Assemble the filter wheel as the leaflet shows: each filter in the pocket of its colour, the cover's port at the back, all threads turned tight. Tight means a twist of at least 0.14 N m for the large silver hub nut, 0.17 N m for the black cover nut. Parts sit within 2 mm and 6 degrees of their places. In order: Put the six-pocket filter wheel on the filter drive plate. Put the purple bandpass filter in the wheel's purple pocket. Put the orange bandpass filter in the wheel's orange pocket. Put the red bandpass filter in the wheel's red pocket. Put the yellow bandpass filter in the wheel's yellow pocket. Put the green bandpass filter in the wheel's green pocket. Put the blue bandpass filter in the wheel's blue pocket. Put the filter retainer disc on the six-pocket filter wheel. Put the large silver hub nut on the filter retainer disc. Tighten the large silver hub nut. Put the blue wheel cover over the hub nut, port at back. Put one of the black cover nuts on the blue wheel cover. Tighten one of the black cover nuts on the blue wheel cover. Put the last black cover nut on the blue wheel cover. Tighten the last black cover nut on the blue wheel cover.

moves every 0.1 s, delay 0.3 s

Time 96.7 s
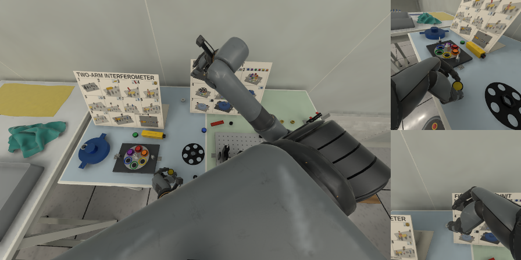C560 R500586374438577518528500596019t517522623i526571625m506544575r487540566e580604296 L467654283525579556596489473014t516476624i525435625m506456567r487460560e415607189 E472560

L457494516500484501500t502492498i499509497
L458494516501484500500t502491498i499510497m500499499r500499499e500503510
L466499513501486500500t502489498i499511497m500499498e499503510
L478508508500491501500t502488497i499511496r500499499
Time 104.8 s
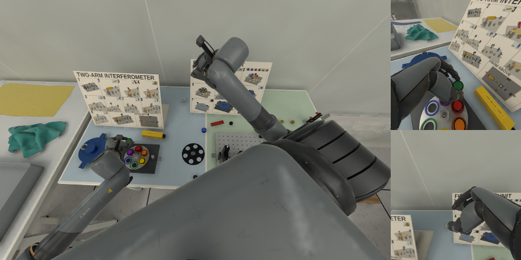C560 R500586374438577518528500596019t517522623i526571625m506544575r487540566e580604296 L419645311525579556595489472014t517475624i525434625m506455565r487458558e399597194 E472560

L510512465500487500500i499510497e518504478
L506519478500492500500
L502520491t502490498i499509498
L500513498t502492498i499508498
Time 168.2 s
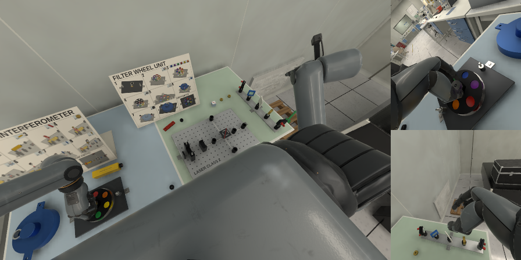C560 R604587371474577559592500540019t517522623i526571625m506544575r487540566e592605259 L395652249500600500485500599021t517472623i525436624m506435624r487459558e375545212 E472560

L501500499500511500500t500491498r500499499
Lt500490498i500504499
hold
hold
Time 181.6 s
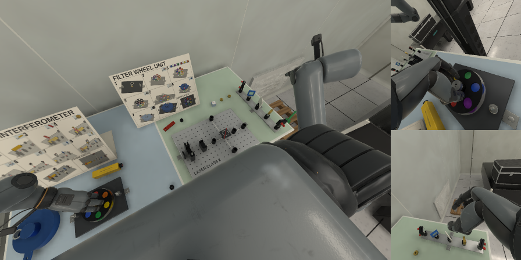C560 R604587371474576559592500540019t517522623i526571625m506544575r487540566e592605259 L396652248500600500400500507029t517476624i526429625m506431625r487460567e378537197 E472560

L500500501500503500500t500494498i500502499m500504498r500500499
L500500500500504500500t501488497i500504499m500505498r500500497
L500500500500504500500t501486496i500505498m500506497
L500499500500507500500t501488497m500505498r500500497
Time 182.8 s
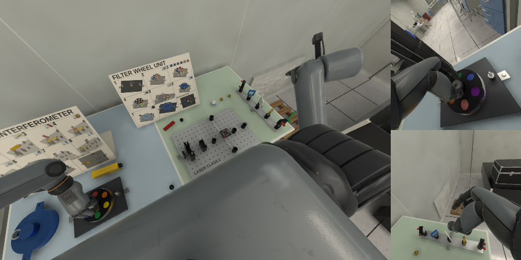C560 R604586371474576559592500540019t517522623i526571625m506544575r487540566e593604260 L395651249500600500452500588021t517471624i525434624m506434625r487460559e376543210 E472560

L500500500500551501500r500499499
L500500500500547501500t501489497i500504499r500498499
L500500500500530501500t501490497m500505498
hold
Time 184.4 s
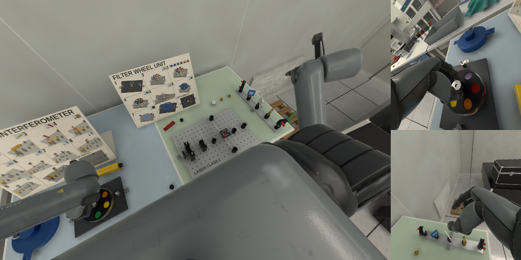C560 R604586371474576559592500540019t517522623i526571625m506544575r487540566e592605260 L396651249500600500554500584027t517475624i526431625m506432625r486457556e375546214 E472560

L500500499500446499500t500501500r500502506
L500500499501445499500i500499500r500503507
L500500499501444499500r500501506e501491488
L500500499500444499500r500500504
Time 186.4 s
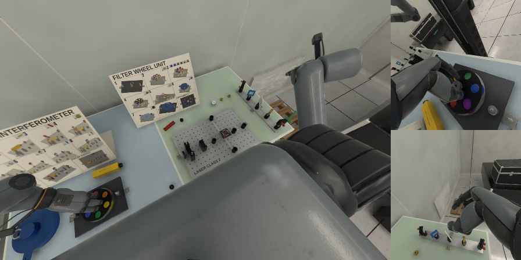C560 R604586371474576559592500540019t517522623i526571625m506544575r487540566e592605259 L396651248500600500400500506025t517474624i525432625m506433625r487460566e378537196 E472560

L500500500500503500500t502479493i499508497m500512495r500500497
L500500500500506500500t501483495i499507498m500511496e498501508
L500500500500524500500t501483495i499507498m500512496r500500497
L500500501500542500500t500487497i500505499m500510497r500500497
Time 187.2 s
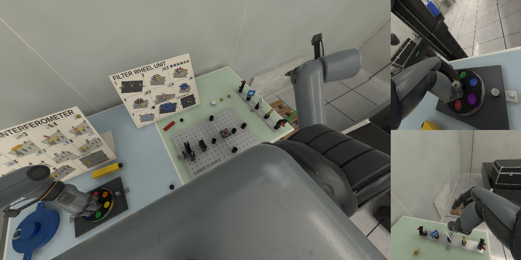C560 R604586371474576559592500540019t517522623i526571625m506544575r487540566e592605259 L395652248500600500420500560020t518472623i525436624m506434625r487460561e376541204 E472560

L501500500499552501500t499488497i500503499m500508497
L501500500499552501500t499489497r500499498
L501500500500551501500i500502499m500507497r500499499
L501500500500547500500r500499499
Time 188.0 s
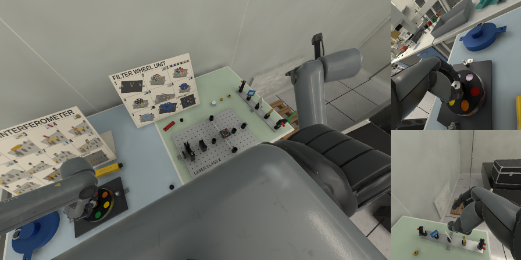C560 R604586371474576559592500540019t517522623i526571625m506544575r487540566e593604259 L395651249500600500548500588020t518472623i525436624m506434625r486458557e375546213 E472560

hold
L501500498t499492498i500501500m500506498
L501500498500501500500t499496499m500503499
L501500499500502499500t500499500i500501500m500500501
L500500499500502499500t500501500i500499500m500499500
Lt500501500i500498500m500498500
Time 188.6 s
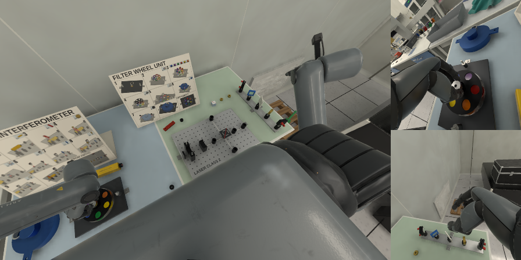C560 R604586371474576559592500540019t517522623i526571625m506544575r487540566e593604259 L395652249499600500549500587021t518472623i525435624m506434625r486457556e376546213 E472560

L501500499500500500500t500502500i500497500m500498500
L501500499500498500500t500502500i500497500m500497500
L500500499500485500500t499503500i500497500m500496500
L499500499500464500500t499503500
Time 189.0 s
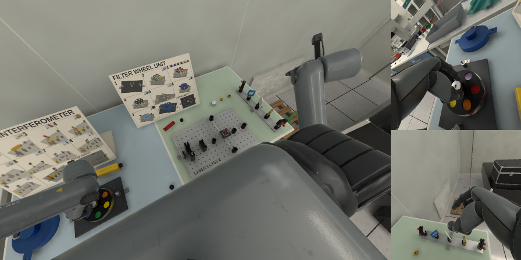C560 R604586371474576559592500540019t517522623i526571625m506544575r487540566e593605259 L395651249500600500551500586024t518475624i525434624m506433625r486457556e375546213 E472560

L499500500500450500500
L499499500500445499500t500501500m500498500r500501502
L499499500500445499500i500499501r500501505
L500500499500444499500i500498501m500499500r500501505e501491486
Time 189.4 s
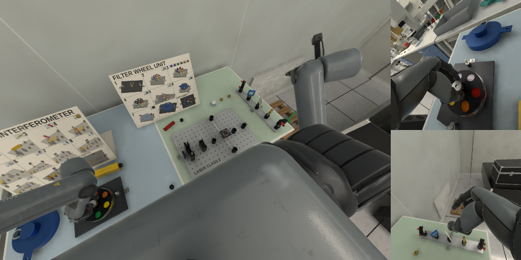C560 R604586371474576559592500540019t517522623i526571625m506544575r487540566e592605259 L395652248500600500517500599031t517478624i526431624m506429625r486457556e375546213 E472560

Re500501501 L500500499501444499500r500501505
L500499499501444500500t499500500i500499500r500501505
L500499499500445500500i500499500r500501505e505486476
L500499500501445499500
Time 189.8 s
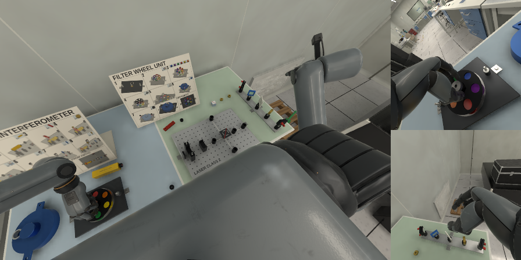C560 R604587371474576559592500540019t517522623i526571625m506544575r487540566e592605259 L396652248500600500438500578033t517478624i526429625m506427625r487459561e376543206 E472560

L499500500501457499500
L499500499500479499500
hold
hold
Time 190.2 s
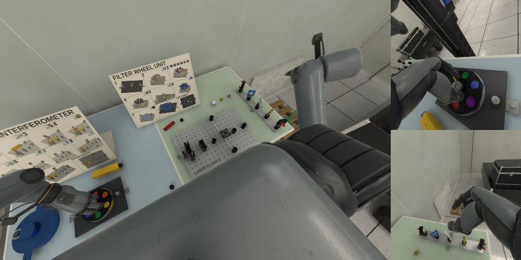C560 R604586371474576559592500540019t517522623i526571625m506544575r487540566e592605259 L396651248500600500400500509034t517478624i526428625m506427625r487460566e378537196 E472560

hold
hold
L500500500501502500500t500495500i499506500m500506500
L501500500500503500500
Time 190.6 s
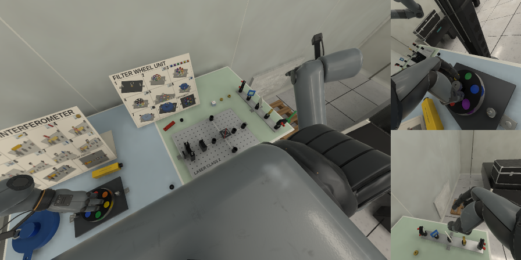C560 R604586371474576559592500540019t517522623i526571625m506544575r487540566e592605259 L396651248500600500400500499034t517478624i526428625m506427625r487460567e379536196 E472560

L501500500500503500500t500495500i499506500m500506500
L500500500500503500500t500496500m500504499
L500500500500503500500t501492498i500505499m500505498r500500499
L500500500500504501500t502483495i499509497m500508496r500500497
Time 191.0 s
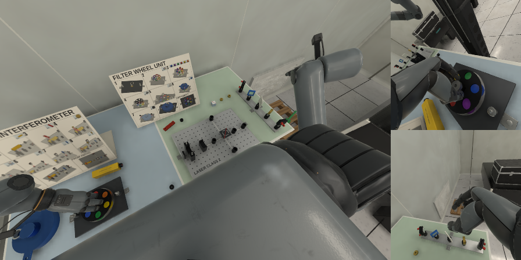C560 R604586371474576559592500540019t517522623i526571625m506544575r487540566e592605259 L396652248500600500400500502026t517475624i525433625m506432625r487460567e379537196 E472560

L500500500500504501500t502479494i499511497m500510496
L500499500500507500500t502482495i499509497m500509497r500500497
L500499500500523500500t501482495i499510497m500509497r500500497
L499500500500541500500t501484495i499509497r500500497
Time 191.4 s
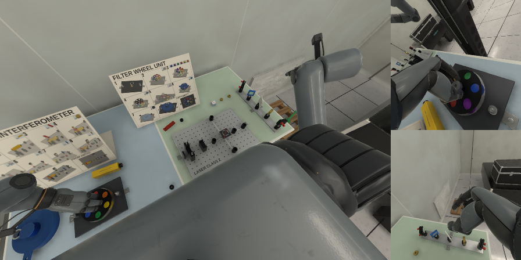C560 R604586371474576559592500540019t517522623i526571625m506544575r487540566e592605259 L396652248500600500400500507022t517473623i525435625m506434624r487460565e378537197 E472560

L499500501499550500500t501485496i499508498m500508497r500500497e495510524
Re500501501 L500499501499552501500t501486496i499507498r500500497
L500499501499552501500t501487497m500507498
L500500500500552500500r500499498
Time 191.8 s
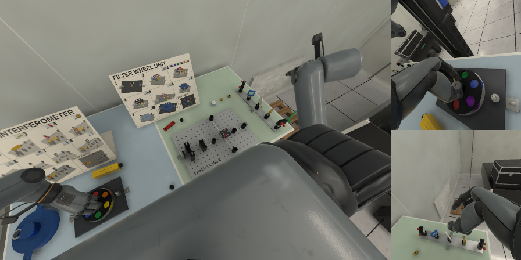C560 R604586371474576559592500540019t517522623i526571625m506544575r487540566e593605260 L395651248500600501413500548021t517472623i525436624m506434624r487460561e377541204 E472560

L500500500500551501500t500488497m500506498r500499498
L501500500500551501500i500506498
L501500500499552501500t500489497r500499499
L501500500499548501500i500505499m500505498
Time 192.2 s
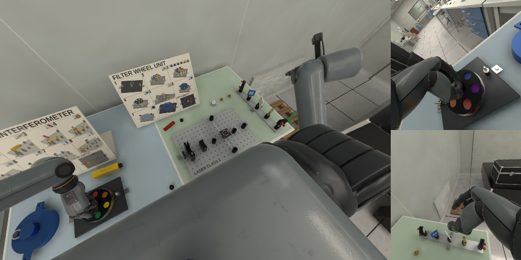C560 R604586371474577559592500540019t517522623i526571625m506544575r487540566e593605259 L395651248501600500473500596021t517473623i525436624m506435625r487459558e376544212 E472560

L501500500500530500500r500499499
Lt500488497i500506499
Lm500506498
L501500499500500500500
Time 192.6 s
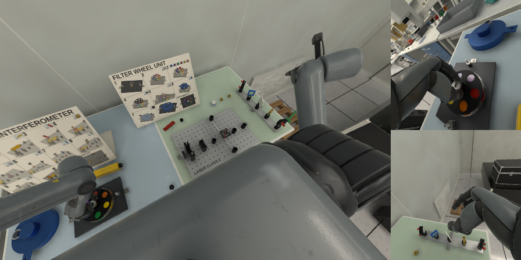C560 R604586371474577559592500540019t517522623i526571625m506544575r487540566e592605259 L395651249500600500543500590022t517473623i525435625m506435625r487458557e375546213 E472560

hold
Lt500492498i500505499m500504499
L500500499500501500500t500497500i500502500m500501500
L500500499500503500500t500501500i500499500m500499500
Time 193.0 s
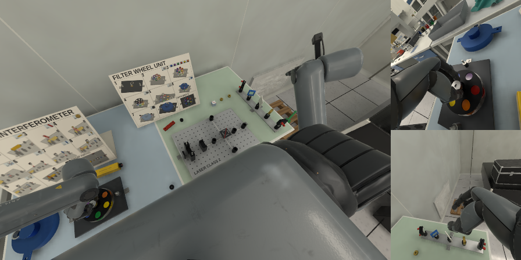C560 R604586371474576559592500540019t517522623i526571625m506544575r487540566e593605259 L395651249500600500546500589021t517473623i525435625m506435625r486458556e376546213 E472560

Lt500501500m500499500
Lt500501500i500498500m500498500
L500500500500499500500t500502500i500497500m500497500
L500499500500494500500t500504500i501493500m500495500r500501502
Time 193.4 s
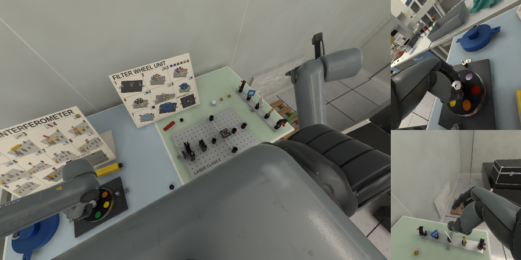C560 R604586371474576559592500540019t517522623i526571625m506544575r487540566e592605260 L395651249500600500548500588025t517475624i525434625m506434625r486458556e375546213 E472560

L500499500500476500500t500505500i501495500r500501505
L499500500500458500500t500502500r500501505e499494502
L499500499500450500500r500501505
L499499500500449500500r500501505
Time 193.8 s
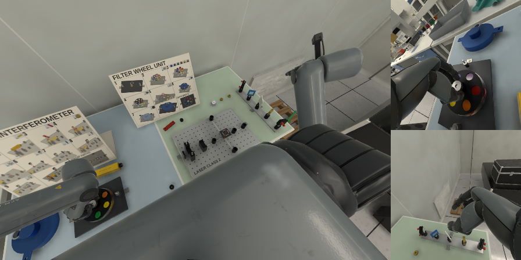C560 R604586371474576559592500540019t517522623i526571625m506544575r487540566e592605260 L395651249500600500534500594033t517479624i526428625m506429625r487458558e375546213 E472560

L500500499501448499500r500501505
L500500499501448499500
L500499499500448499500
L500499500500448499500e503489481
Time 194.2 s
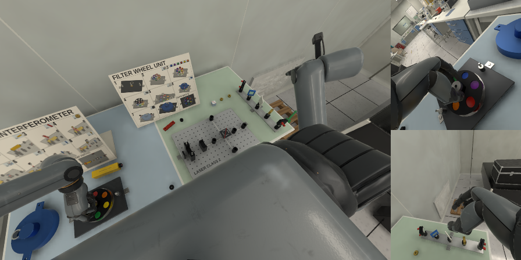C560 R604586371474576559592500540019t517522623i526571625m506544575r487540566e593605259 L395651248499600500459500591034t517479624i526428625m506428625r487460565e376544210 E472560

L500500500501448500500
L500500499501452500500
L500499499501470499500
L500499500501489499500
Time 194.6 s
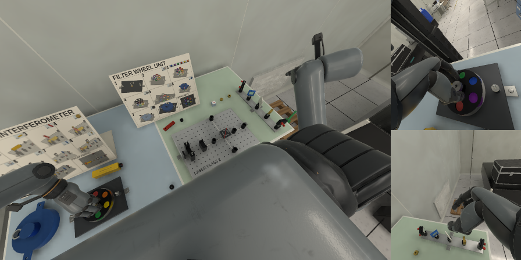C560 R604586371474576559592500540019t517522623i526571625m506544575r487540566e592605259 L396652248499600500407500536034t517479624i526428625m506428625r487460566e377540201 E472560

L499500500500498500500
hold
hold
L501500500500502500500t500497500i500505500m500504500
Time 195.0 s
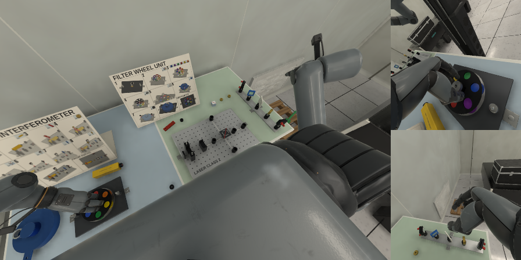C560 R604586371474576559592500540019t517522623i526571625m506544575r487540566e592605259 L396652248500600500400500509034t517479624i526428625m506428625r487460566e378538197 E472560

L501500500500503500500t500495500i499507500m500506500
L501500500500503500500t500495500i499507500
L500500500500504500500t500495500m500504500
L500500500500504500500t500499499i500502499m500501499
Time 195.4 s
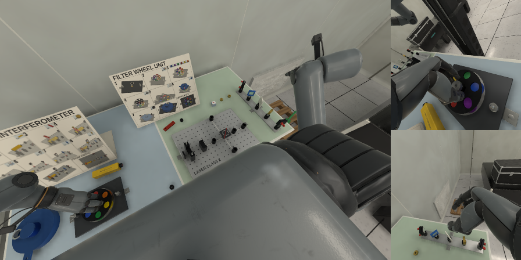C560 R604586371474576559592500540019t517522623i526571625m506544575r487540566e592605259 L396652248500600500401500511029t517477624i525432625m506431625r487460566e378538197 E472560

L499500500500503500500t500493498i500505498m500504498r500500499
L499500500500503500500t501487496i499508497m500507497r500500497
L500500500500507500500t501483495i499510497m500509497
L500500501500524500500t501482495i499510497m500510496r500500497
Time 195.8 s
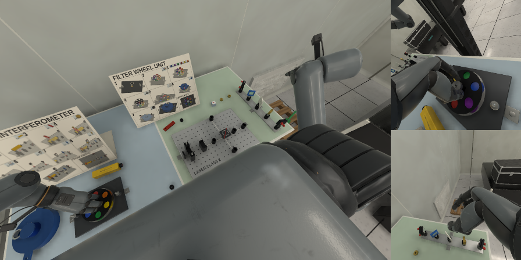C560 R604586371474576559592500540019t517522623i526571625m506544575r487540566e592605259 L396652248500600500401500517023t517474623i525435625m506434625r487460566e378538198 E472560

L499500501500542500500t501482495i499510497r500500497e495510523
L499500501500550500500m500509497
L500500501500551501500t501483495m500508497r500500497
L500500501500551501500t501484496i499508498r500500497
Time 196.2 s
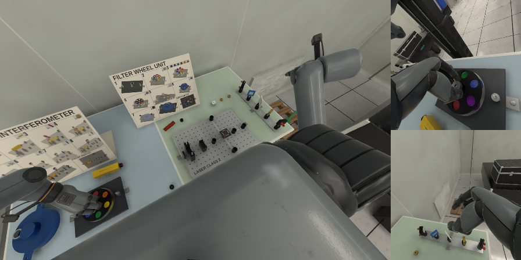C560 R604586371474576559592500540019t517522623i526571625m506544575r487540566e592605260 L396652248500600500413500550020t517472623i525437624m506435624r487460562e377541203 E472560

L501500501499552501500t501485496e498507518
L501500501499552501500t501486496i499507498m500507497r500499498
L501500501500552501500t501487497m500507498
L501500501500552501500m500506498r500499499
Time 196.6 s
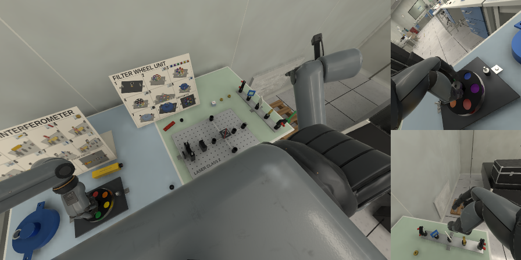C560 R604586371474576559592500540019t517522623i526571625m506544575r487540566e592605259 L395652249500600500473500596020t517473623i525437624m506435624r487460559e376545211 E472560

L502500500500548500500t501488497i500506498r500499499
L502500500500530500500r500499499
Lt500489497r500499499
L501500500500502500500r500499499
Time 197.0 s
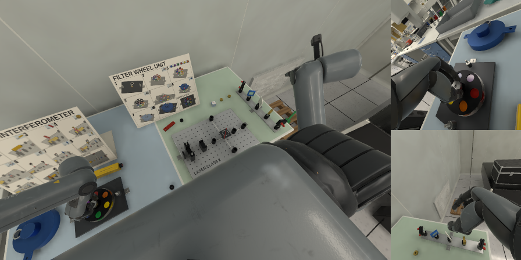C560 R604587371474576559592500540019t517522623i526571625m506544575r487540566e592605259 L395652249500600500547500588020t517473623i525437624m506435624r487459557e375547213 E472560

hold
hold
L501500499500501500500t500491498i500505499m500504498
L501500499500503500500t500497500i500502500m500502500
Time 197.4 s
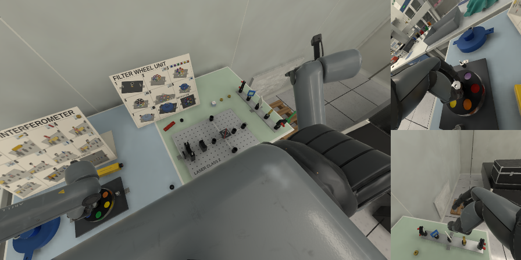C560 R604587371474576559592500540019t517522623i526571625m506544575r487540566e592605259 L395652249500600500555500584021t517473623i525436624m506435624r486457556e376548212 E472560

Lt500501500i500499500m500499500
Lt500501500i500499500m500499500
L501500500500499500500t500502500i500498500m500498500
L501500500500494500500t500502500i500498500m500497500
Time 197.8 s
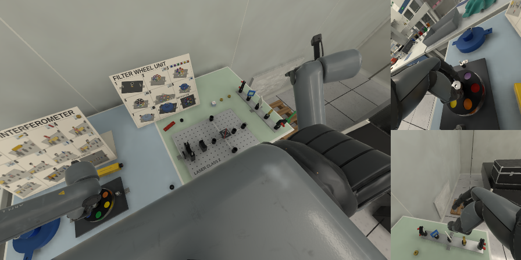C560 R604587371474576559592500540019t517522623i526571625m506544575r487540566e592605259 L395652249500600500557500582022t518474624i525435625m506434625r486457556e376548212 E472560

L499500499500475500500t499504500i501494500m500495500r500501502e499496506
L499500499500455500500r500501505
L499499500500446500500t499502500r500501505
L499499500500444499500r500501505
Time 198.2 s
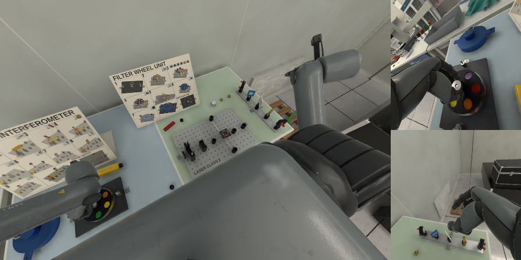C560 R604586371474576559592500540019t517522623i526571625m506544575r487540566e592605260 L396652249500600500543500590028t518477623i525432625m506431625r486457557e375546214 E472560

L499500499500444499500r500501505
L499499499500445499500r500501505
L499499499500444499500
L500499499501444500500e504485477
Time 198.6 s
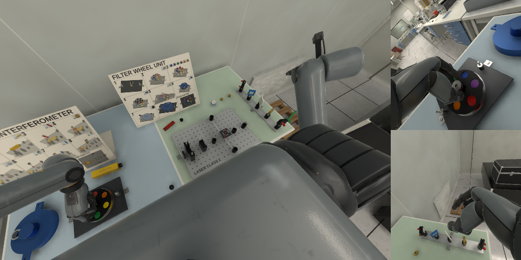C560 R604585371474576559592500540019t517522623i526571625m506544575r487540566e593604260 L396651249500600500463500593034t517479623i526428625m506428625r487459563e376544210 E472560

L500500499501444500500
L500500500501449499500
L499499500500468499500
L498499499500488500500
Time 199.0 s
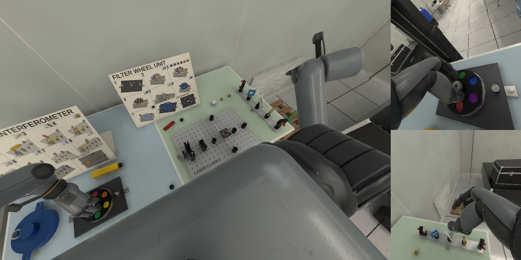C560 R604585371474576559592500540019t517522623i526571625m506544575r487540566e593604260 L396651248499600500406499534034t517479623i526428625m506428625r487460566e377539201 E472560

L499500500
hold
hold
hold
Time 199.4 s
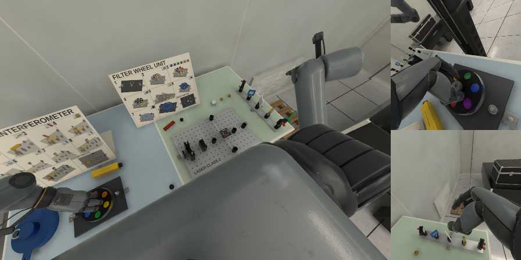C560 R604585371474576559592500540019t517522623i526571625m506544575r487540566e593604260 L396651248500600500400500506034t517479623i526428625m506428625r487460566e378536197 E472560

L500500499500501500500t500495500i499505500m500505500
L500500499500503500500
L500500500500504500500t500495500i499506500m500505500
L500500501500504500500t500496500i500504500m500501500
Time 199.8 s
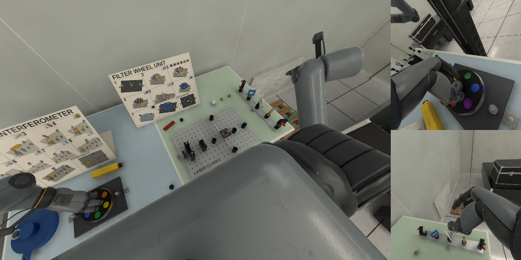C560 R604585371474576559592500540019t517522623i526571625m506544575r487540566e593604260 L396651248500600500400500506032t517478623i526429625m506429625r487460566e378537197 E472560

L500500501500503500500t500497499i500502499m500502499
L500499500500503500500t501490498i500505499m500505498r500500498
L500500500500503500500t501484496i499508498m500508497r500500497
L500500500500507500500t501485496
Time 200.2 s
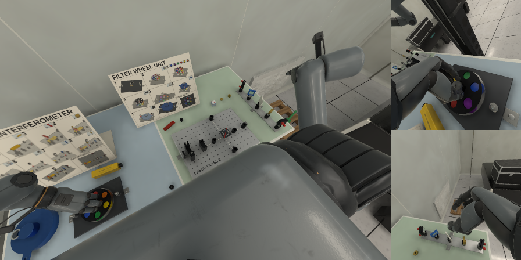C560 R604585371474576559592500540019t517522623i526571625m506544575r487540566e593604260 L396651248500600500401500512024t517474624i525434625m506432625r487460566e378537197 E472560

L500499500500524500500t501484496i499508498m500509498r500500497
L500500500500542500500t501486496m500509497r500500497
L500500501500549500500e495510524
L500500501499551501500i500506498m500508497r500500497
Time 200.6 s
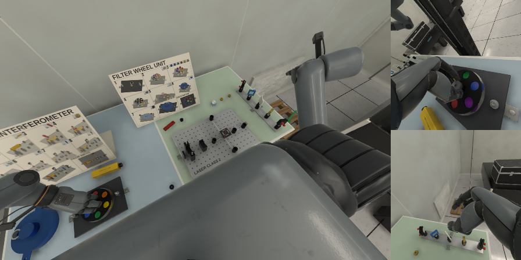C560 R604585371474576559592500540019t517522623i526571625m506544575r487540566e593604260 L396651248500600500405500530021t517472623i525436625m506433624r487460563e378539200 E472560

L500500501499552501500
L500500500500552501500t500487496r500499497
L501500500500552500500t500487497i500505499m500507498e498505514
L501500500499552501500r500499498
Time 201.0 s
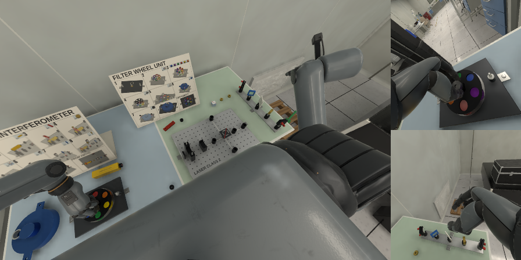C560 R604586371474577559592500540019t517522623i526571625m506544575r487540566e592605259 L395652248500600500452500587021t518472623i525436624m506434624r487459560e376544209 E472560

L501500500499552501500r500499499
L501500500500548501500
L501500500500531500500t500488497r500499499
L501500499t499490497i500504499m500506498
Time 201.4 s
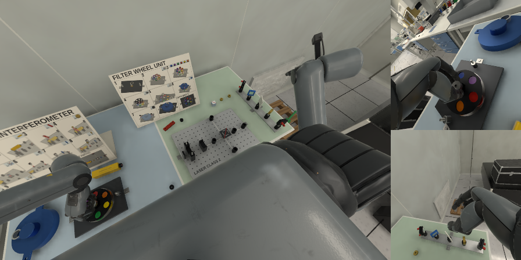C560 R604586371474577559592500540019t517522623i526571625m506544575r487540566e592605259 L395651249500600500527500596021t517473623i525436625m506434625r487458557e375546213 E472560

Lt499491498m500505498
Lt499491498
Lt499493498i500503499m500504498
L501500499500502500500t500498500i500501500m500501500
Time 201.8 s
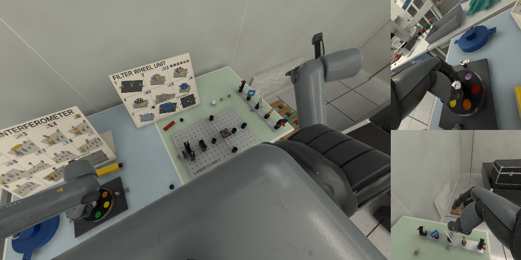C560 R604586371474576559592500540019t517522623i526571625m506544575r487540566e593605260 L395651249500600500552500585021t517473623i525436625m506434625r486457556e376547213 E472560

L501500499500503500500t500501500i500499500m500499500
Lt500501500
Lt500501500i500498500m500498500
L500500500500499500500t500502500i500498500m500497500
